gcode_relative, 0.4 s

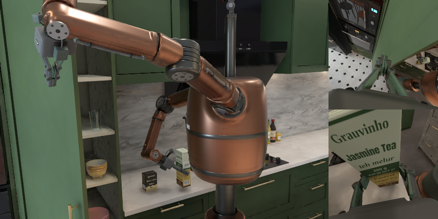R 211 -406 135, -70 -42 -57, -51 86 0, 83. L 617 519 803, 41 -58 -70, -76 -64 8, 0. Camera 236 1355 841, 5 -99 -16, -100 -4 -3

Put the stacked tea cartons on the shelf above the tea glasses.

T1 G91 G1 X30.2 Y22.5 Z17.0 A0.1 B-0.2 C10.8 S78.7
T2 G91 G1 X0.0 Y0.0 Z0.0 A0.0 B0.0 C0.0 S0.4
